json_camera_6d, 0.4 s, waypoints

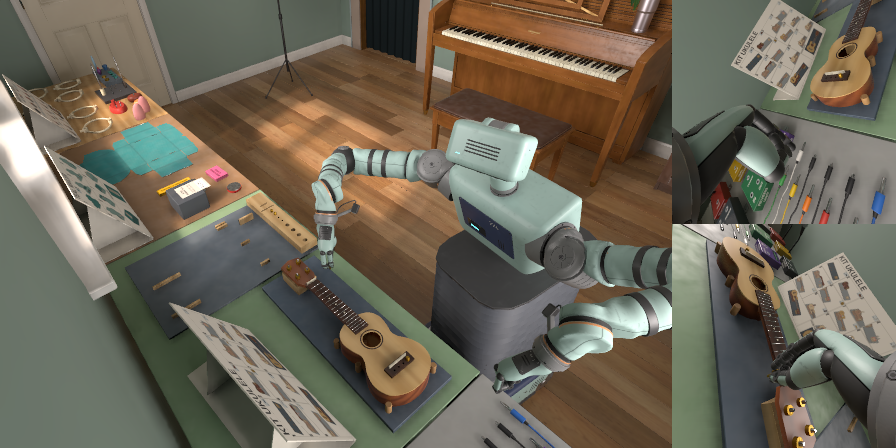R -18 108 1211, 7 74 67, -19 66 -72, 2, tips 13 32 105, 20 46 106, 5 48 106. L 326 312 826, 7 75 66, 98 -18 10, 0, tips 18 -37 68, 15 -41 105, 5 -37 62. Base. Camera 1003, -7 -75 -66
{"right": {"position": [-0.018, 0.108, 1.211], "rotation": [0.979, 0.079, -0.187, -0.191, 0.665, -0.722], "gripper": 0.002, "thumb": [0.013, 0.032, 0.105], "index": [0.020, 0.046, 0.106], "middle": [0.005, 0.048, 0.106]}, "left": {"position": [0.326, 0.312, 0.826], "rotation": [-0.191, -0.640, 0.744, 0.979, -0.179, 0.097], "gripper": 0.000, "thumb": [0.018, -0.037, 0.068], "index": [0.015, -0.041, 0.105], "middle": [0.005, -0.037, 0.062]}, "base": [0.000, 0.000, 0.000]}

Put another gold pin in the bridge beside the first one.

{"right": {"position": [0.060, 0.190, 1.110], "rotation": [0.997, -0.014, -0.077, -0.048, 0.662, -0.748], "gripper": 0.000, "thumb": [0.013, 0.041, 0.102], "index": [0.019, 0.043, 0.105], "middle": [0.005, 0.042, 0.104]}, "left": {"position": [0.326, 0.313, 0.826], "rotation": [-0.191, -0.640, 0.744, 0.979, -0.179, 0.097], "gripper": 0.000, "thumb": [0.019, -0.037, 0.068], "index": [0.014, -0.041, 0.105], "middle": [0.005, -0.037, 0.062]}, "base": [0.000, 0.000, -0.001]}
